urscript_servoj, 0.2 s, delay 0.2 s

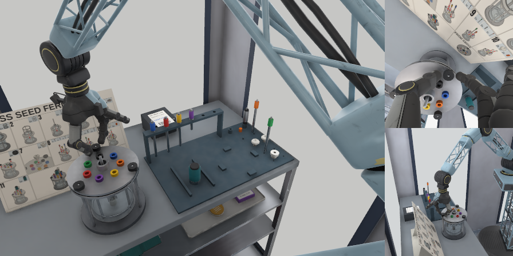R joints -32 47 12 85 -14 49 82, 659 482 199, 2 -2 -100, 84 -54 3, 32, tips 0 -29 176, 30 124 157, 0 27 178, -30 125 157. Torso joints 647. Camera 2 285 690, 81 -12 -58, -16 -99 -1
servoj([-0.5505, 0.8231, 0.2117, 1.4817, -0.2417, 0.8537, 1.4282])
rq_move(201)
set_thumb([0.000, -0.029, 0.176])
set_index([0.030, 0.124, 0.157])
set_middle([0.000, 0.027, 0.178])
set_ring([-0.030, 0.125, 0.157])
set_torso([0.647])

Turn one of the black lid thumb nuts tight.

servoj([-0.5689, 0.8247, 0.1826, 1.4814, -0.2151, 0.8496, 1.5182])
rq_move(247)
set_thumb([0.000, 0.000, 0.165])
set_index([0.030, 0.117, 0.163])
set_middle([0.000, -0.015, 0.159])
set_ring([-0.030, 0.119, 0.162])
